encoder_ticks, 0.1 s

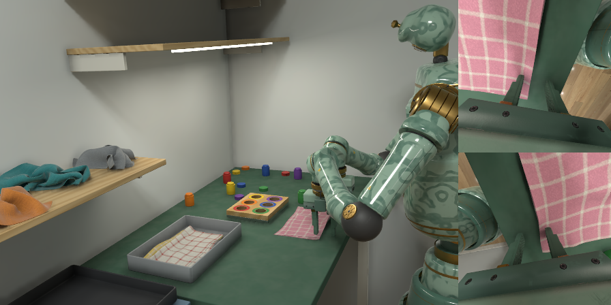R joints 36 4 -55 104 141 158 86, 359 -4 15, -3 0 -100, 100 0 -3, 41. L joints 35 35 -51 121 98 -137 24, 357 161 14, -2 0 -100, -100 0 2, 41. Torso joints 311. Base. Camera 38 1407 579, 43 -87 -24, -90 -43 -5
2461,2094,1424,3233,3650,3845,3022,41,2450,2441,1468,3427,3164,486,2322,41,311,0,0,2048

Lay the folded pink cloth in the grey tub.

2464,2086,1437,3208,3663,3827,3018,41,2459,2432,1472,3402,3166,489,2304,41,310,0,0,2048
